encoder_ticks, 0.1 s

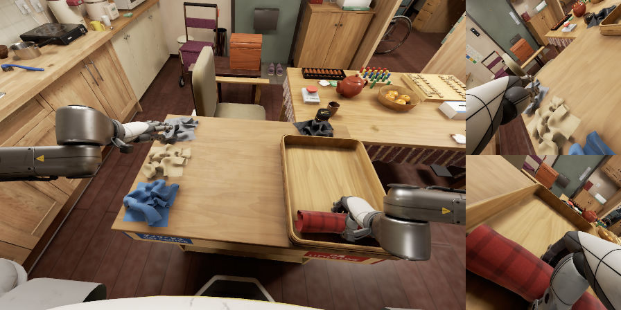R joints 42 86 -79 141 -163 61 -87, 377 -323 30, 0 0 -100, 100 -4 0, 50, tips 11 5 134, 25 72 136, 7 71 136, -11 74 132. L joints 43 88 -66 143 35 -55 70, 500 289 173, 1 0 -100, -97 26 -1, 39, tips 30 -105 101, 29 -155 105, 5 -166 110, -19 -156 105. Torso joints 745. Base. Camera 130 5 639, 63 4 -77, 7 -100 0
2525,3026,1148,3654,188,2746,1059,50,11,5,134,25,72,136,7,71,136,-11,74,132,2543,3051,1297,3677,2441,1427,2848,39,30,-105,101,29,-155,105,5,-166,110,-19,-156,105,745,0,0,2048

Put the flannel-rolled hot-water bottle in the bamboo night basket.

2522,3025,1148,3657,185,2749,1061,35,14,39,130,23,52,130,7,60,132,-11,66,130,2542,3051,1297,3678,2440,1427,2848,40,30,-104,101,29,-155,105,5,-166,110,-19,-156,105,746,0,0,2048
